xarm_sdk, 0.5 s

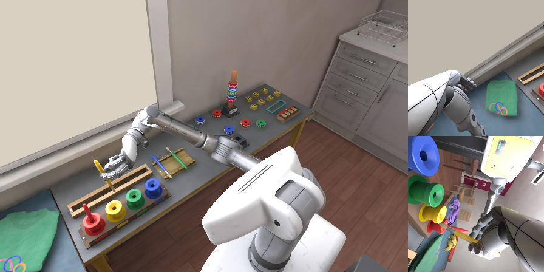R 622 61 197, 22 92 -33, -94 28 17, 10, tips 16 38 135, 26 63 136, 7 64 135, -11 45 64. L 548 422 338, 0 0 -100, -100 0 0, 104, tips 9 10 133, 25 -112 135, 7 -113 135, -11 -113 131. Base. Camera 21 223 895, 49 -53 -69, -71 -70 3
right.set_servo_cartesian([622.2, 60.8, 197.2, 153.0, 68.5, -132.0])
right.set_gripper_position(78)
right.move_thumb(16.4, 37.8, 134.8)
right.move_index(25.5, 63.3, 135.8)
right.move_middle(6.8, 63.8, 135.1)
right.move_ring(-10.6, 44.8, 63.9)
left.set_servo_cartesian([547.7, 422.4, 338.2, 179.9, -0.1, -90.0])
left.set_gripper_position(850)
left.move_thumb(8.8, 9.9, 133.1)
left.move_index(24.9, -112.5, 134.8)
left.move_middle(6.5, -112.6, 135.3)
left.move_ring(-11.4, -113.2, 131.3)
base.move(0.0, 0.0, 0.0)

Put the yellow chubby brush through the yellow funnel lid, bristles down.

right.set_servo_cartesian([568.0, 83.6, 198.7, 176.2, 80.7, -100.3])
right.set_gripper_position(0)
right.move_thumb(15.4, 44.8, 132.8)
right.move_index(24.8, 59.5, 134.7)
right.move_middle(6.6, 61.6, 135.0)
right.move_ring(-10.6, 44.8, 63.8)
left.set_servo_cartesian([547.9, 422.5, 338.1, 179.9, -0.1, -90.0])
base.move(0.0, 0.1, 0.0)
